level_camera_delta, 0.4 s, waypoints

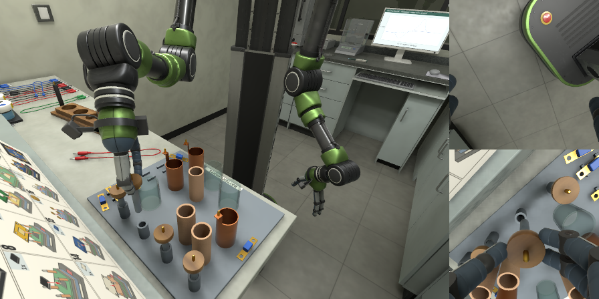R -167 310 339, 0 100 0, -25 0 97, 30, tips 0 -24 145, 12 23 147, -12 24 146. L 366 663 662, -5 99 14, -42 -15 90, 126, tips 0 75 145, 12 -74 147, -12 -74 147. Base. Camera 1337, 3 56 83, 100 -6 0

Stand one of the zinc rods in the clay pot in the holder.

R448462588501513499485t500512496i500489497m500490497 L500500500500500500500 B500500500
